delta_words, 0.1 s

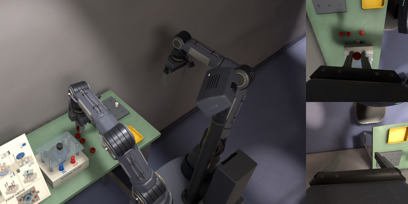R 253 1223 1398, 0 100 0, -74 0 -67, 110. L -158 1299 1099, 0 100 0, 59 0 -81, 24. Base. Camera 1479, 9 71 70, 99 -12 0

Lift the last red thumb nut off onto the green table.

R right 0 L right 24 down 34 away 34 cw 27 close 24 B500500500
